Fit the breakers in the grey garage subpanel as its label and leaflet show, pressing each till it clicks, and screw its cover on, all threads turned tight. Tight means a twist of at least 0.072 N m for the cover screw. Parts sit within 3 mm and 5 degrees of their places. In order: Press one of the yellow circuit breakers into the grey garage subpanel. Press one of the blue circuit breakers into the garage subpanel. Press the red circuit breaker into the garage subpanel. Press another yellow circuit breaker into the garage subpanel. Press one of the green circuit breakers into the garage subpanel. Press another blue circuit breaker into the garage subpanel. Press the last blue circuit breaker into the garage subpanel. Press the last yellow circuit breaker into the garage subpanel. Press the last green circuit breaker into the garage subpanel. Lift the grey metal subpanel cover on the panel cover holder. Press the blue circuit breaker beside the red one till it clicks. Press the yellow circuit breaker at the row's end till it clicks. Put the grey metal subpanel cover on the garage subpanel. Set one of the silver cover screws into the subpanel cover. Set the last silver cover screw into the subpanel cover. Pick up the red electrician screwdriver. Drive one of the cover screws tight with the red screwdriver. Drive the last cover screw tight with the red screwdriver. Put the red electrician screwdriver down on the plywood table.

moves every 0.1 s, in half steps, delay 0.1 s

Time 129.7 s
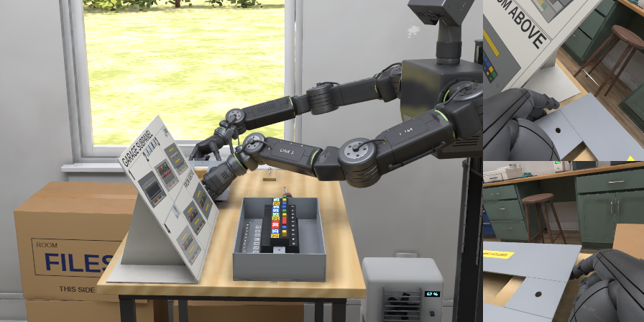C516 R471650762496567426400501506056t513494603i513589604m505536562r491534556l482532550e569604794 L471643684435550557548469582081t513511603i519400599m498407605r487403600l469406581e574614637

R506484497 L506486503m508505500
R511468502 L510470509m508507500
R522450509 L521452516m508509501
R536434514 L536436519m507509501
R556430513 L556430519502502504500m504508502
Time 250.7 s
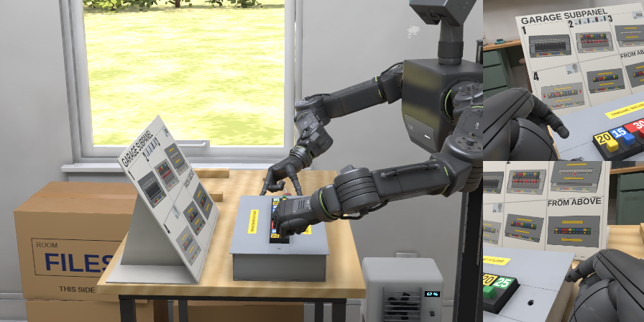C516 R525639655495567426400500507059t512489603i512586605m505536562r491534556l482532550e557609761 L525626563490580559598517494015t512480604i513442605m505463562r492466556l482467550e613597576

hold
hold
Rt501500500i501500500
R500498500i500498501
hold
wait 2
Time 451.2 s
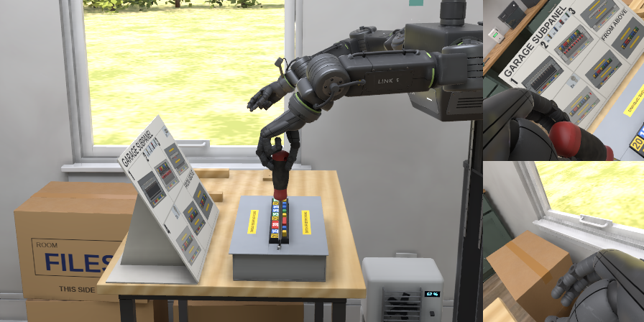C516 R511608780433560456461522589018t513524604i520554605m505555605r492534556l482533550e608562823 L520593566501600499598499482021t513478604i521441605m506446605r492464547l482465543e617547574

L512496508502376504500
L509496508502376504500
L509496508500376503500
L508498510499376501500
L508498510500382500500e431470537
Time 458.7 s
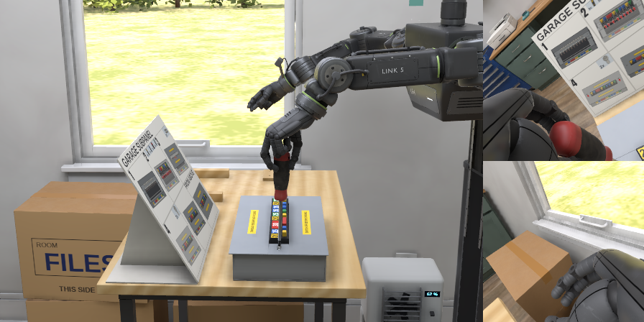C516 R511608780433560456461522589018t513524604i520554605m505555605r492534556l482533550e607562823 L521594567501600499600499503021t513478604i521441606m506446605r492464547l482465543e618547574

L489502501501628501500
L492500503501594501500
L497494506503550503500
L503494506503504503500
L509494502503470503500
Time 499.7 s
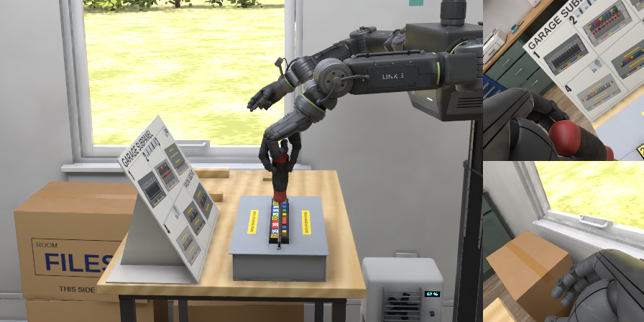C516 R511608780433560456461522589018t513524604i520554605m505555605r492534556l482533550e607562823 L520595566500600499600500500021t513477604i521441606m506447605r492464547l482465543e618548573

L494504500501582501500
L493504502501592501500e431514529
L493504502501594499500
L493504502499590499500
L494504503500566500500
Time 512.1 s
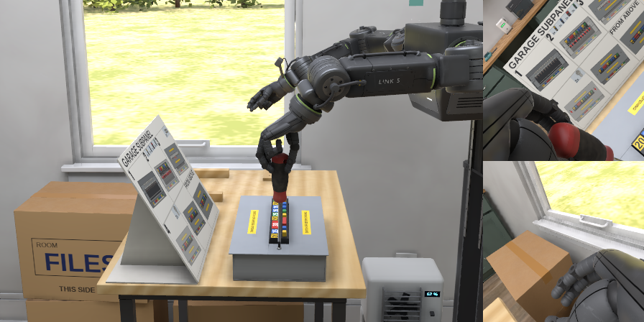C516 R511608780433560456461522589018t513524604i520554605m505555605r492534556l482533550e608562823 L520594565501600498600499491021t510477604i522442605m506446605r492464547l482465543e616548574

L512496508500378506500
L510496509502376504500e490480508
L509496508500376503500e467484516
L508498510499374501500e443484527
L506498508499382501500t505481494e431482535
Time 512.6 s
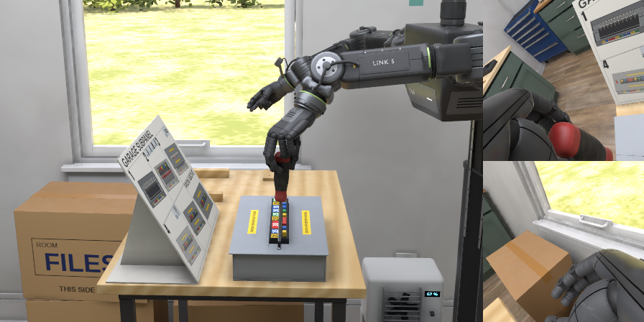C516 R511608780433560456461522589018t513524604i520554605m505555605r492534556l482533550e607562823 L522594567500600500574500567021t510477604i522442605m506446605r492464547l482465543e615543575

L503502508499416501500
L504506504499460499500
L504506498499514499500
L503504494499552499500
L501504493500562500500
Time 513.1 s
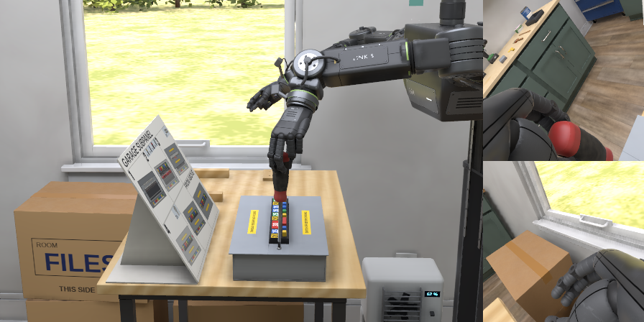C516 R511608780433560456461522589018t513524604i520554605m505555605r492534556l482533550e608562823 L522595568500600499553501585021t512477604i522442605m506447605r492464547l482465543e610542578

L500504492500554500500
L500504494500544500500
L498502496500538500500
L498502496500536500500e514504494
L501502496500534500500
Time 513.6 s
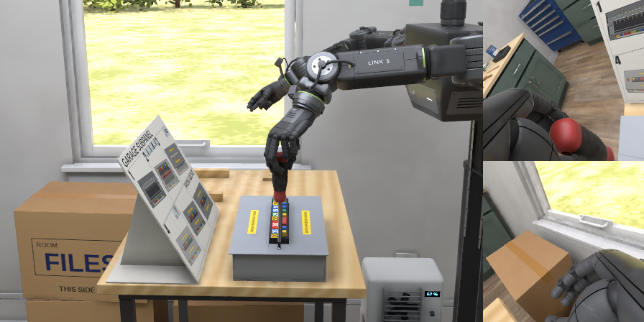C516 R511608780433560456461522589018t513524604i520554605m505555605r492534556l482533550e607562823 L522595567500600499579501561020t517477604i521441605m505448604r492464547l482465543e616545575

L501502496500534500500t497481494m500502499
L501502496499534501500
L498502496500534500500
L498502496500534500500t495481493
L498502496500534500500
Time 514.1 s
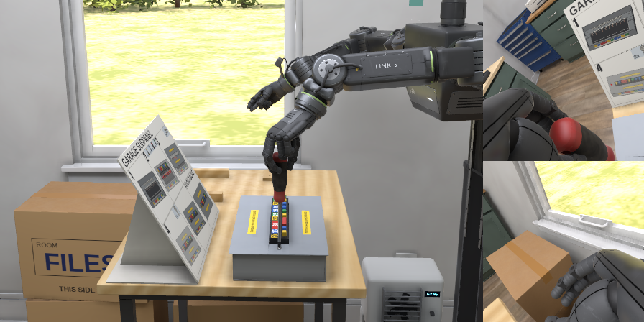C516 R511608780433560456461522589018t513524604i520554605m505555605r492534556l482533550e607562823 L521595566499600499591501542020t517477604i521441605m505448604r492464547l482465543e618546574

L500502497500538500500
L500504497500556500500
L497504497501570499500t494481494
L497504497501560499500
L497502497500538500500
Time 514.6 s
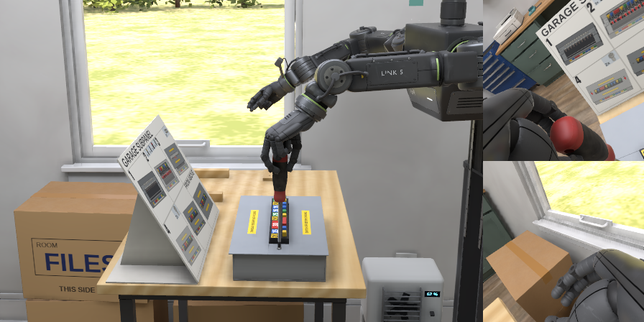C516 R511608780433560456461522589018t513524604i520554605m505555605r492534556l482533550e607562823 L520595566500600499600500508016t512475603i520442605m505450603r492464547l482465543e618548573

L500502500t499484495i498517495
L503502500500508500500
hold
hold
L503502500
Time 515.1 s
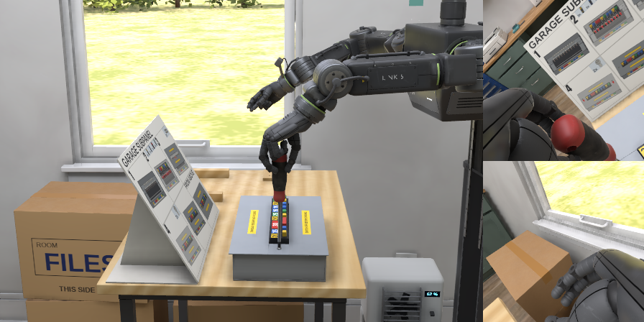C516 R511608780433560456461522589018t513524604i520554605m505555605r492534556l482533550e607562823 L520595566500600499600500501016t512475604i520442605m505450603r492464547l482465543e618549573

L503502500500500500500
L503502500500490500500
L503500500500478500500e499488501
L503500500501472499500
L503498500501470499500t500484495i498516495m499505498
L503498500500476500500
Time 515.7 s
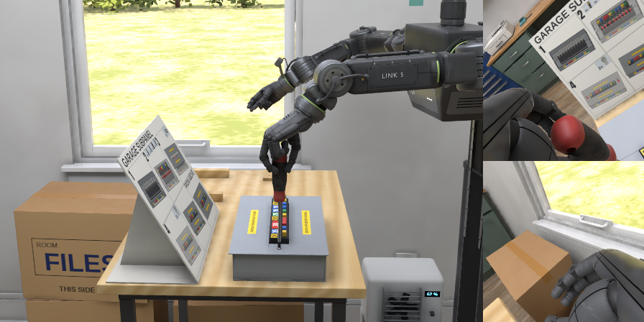C516 R511608780433560456461522589018t513524604i520554605m505555605r492534556l482533550e607562823 L520595566500600499599501510016t511475604i521443605m505450603r492464547l482465543e618548573

L501496501500484500500
L503492500t503483495i497516495
L503488503
L503484503t504482495i497517495
L503478503
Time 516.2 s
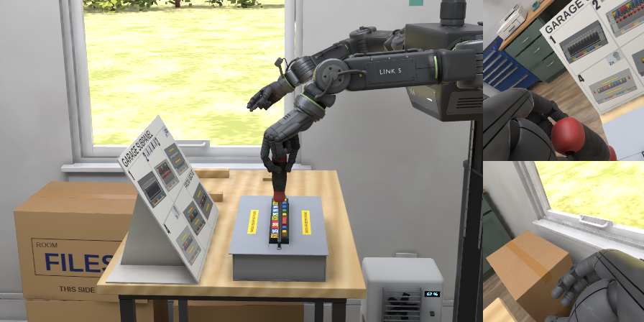C516 R511608780433560456461522589018t513524604i520554605m505555605r492534556l482533550e608562823 L520595566500600500598500521013t510475604i521443605m504454602r492464547l482465543e618546574

L504474501t505482494m500502500
L504478501
Lt508482494i496518494
hold
L501494501
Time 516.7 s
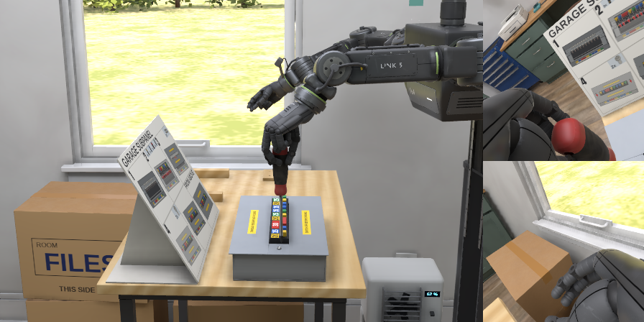C516 R511608780433560456461522589018t513524604i520554605m505555605r492534556l482533550e608562823 L520591566500600499598500521012t509474604i522443606m504455602r492464547l482465543e618546574

L501496501
hold
Lt508481494
L503494503
L509476511
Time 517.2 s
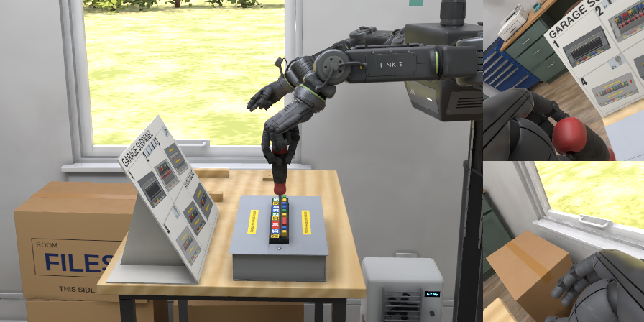C516 R511608780433560456461522589018t513524604i520554605m505555605r492534556l482533550e608562823 L520591566500600499598500521012t510474604i522443606m504456602r492464547l482465543e618545574

L515458525500498500500
L518456560503496500500
L519466598e510480501
L516482628506496500500e499480504
L514494642506496500500t507482493e490478508
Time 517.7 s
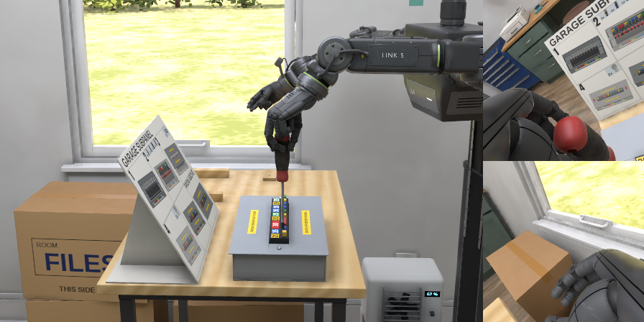C516 R511608780433560456461522589018t513524604i520554605m505555605r492534556l482533550e608562823 L523585576500600500597500523012t511474604i522443606m504456602r492464547l482465543e621543573

L511500648507494498500
L512502651507494498500
L512504651507494498500
L512504651506496500500e450472528
L512504651506496500500e444468535
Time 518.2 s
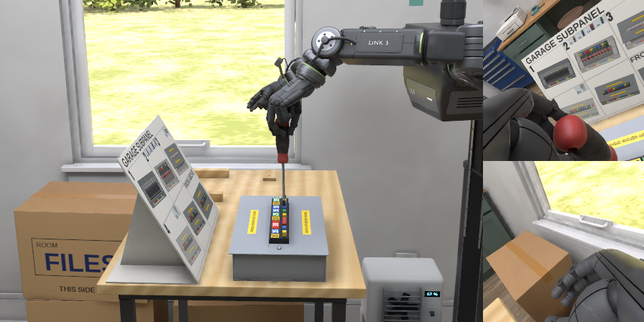C516 R511608780433560456461522589018t513524604i520554605m505555605r492534556l482533550e607562823 L524585602500600503596499526012t513475604i522443606m504456602r492464547l482465543e617540575

L512502651506496500500e438466541
L512502651508496500500e432468549
L512502651508496500500e428468556
R503498500 L512502651508496500500e424468566
L513504649506494500500
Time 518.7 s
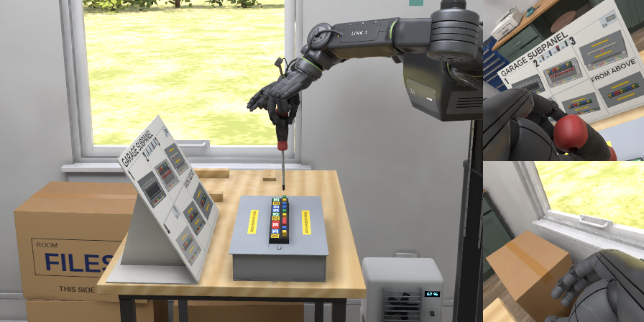C516 R511608780433560456461522590018t513524604i520554605m505555605r492534556l482533550e607562823 L526586634500600508596498529012t513475604i522443606m504456602r492464547l482465543e602532586

L513504649506494500500
L513504649506494500500t507482494i495519494e424464596
L513510649506496500500e429460605
L513520647506496500500e432468611
L514532642506496500500e433482615
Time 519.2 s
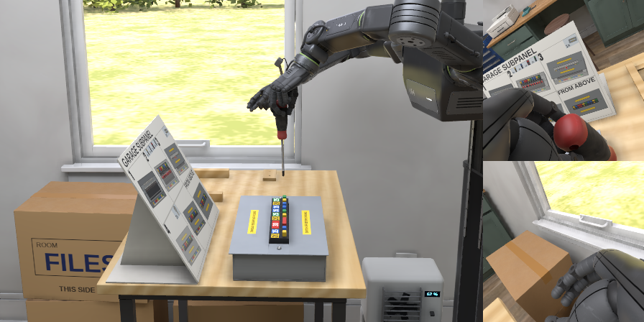C516 R511608780433560456461522590018t513524604i520554605m505555605r492534556l482533550e608562823 L528587664500599511594496533013t516475604i520442606m504456602r492464547l482465543e587525605

L514544639507496501500t502481494i498519494e441486625
L515556635507496501500e445496626
L513564631507496501500t500481494e448514626
L515566627506496500500e452530618
L513566617506496500500e457542610
